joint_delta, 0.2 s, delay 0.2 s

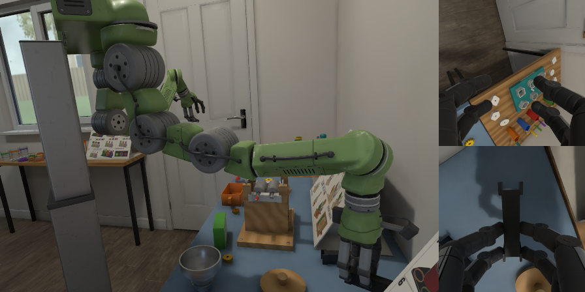R joints 55 14 50 32 140 118 -114, 381 -622 71, 1 0 -100, -94 -33 -1, 13, tips 18 -14 145, 18 15 145, -18 17 146, -18 -17 146. L joints 28 -16 75 81 132 131 -48, 510 428 320, 52 28 -81, 72 37 59, 51, tips 19 34 146, 18 -33 147, -18 -34 146, -18 34 146. Torso joints 741. Base. Camera -75 -926 466, 45 87 -21, 88 -47 -8

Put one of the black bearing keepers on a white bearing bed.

R440388563602448591776488t500522488i500468481m500464479r500537478 L500499500500500500500501t500500500i500500500m500500500r500501500 B500500500
